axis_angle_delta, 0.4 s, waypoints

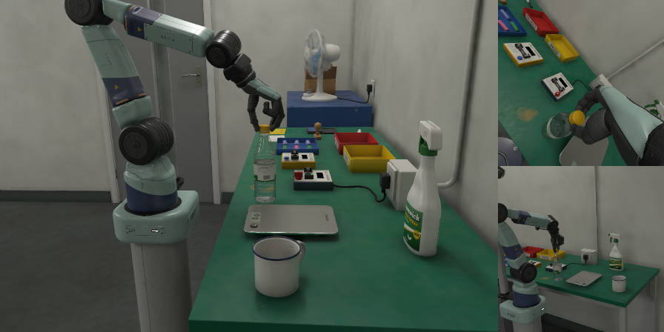R 0 331 214, -1 -1 -100, -36 93 -1, 24, tips 17 26 124, 24 65 125, 7 64 125, -10 43 56, -22 42 51. Camera 1116 395 435, -95 -10 -29, -9 100 -3

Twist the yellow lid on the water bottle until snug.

position: 0.0 0.0 -0.1; rotation: 0.05 0.02 1.00 3.0; gripper: 0.8; thumb: 0.3 2.5 -0.8; index: -0.2 -1.1 -0.3; middle: -0.1 -1.0 -0.3; ring: 0.0 0.0 0.0; little: 0.1 -0.1 0.0
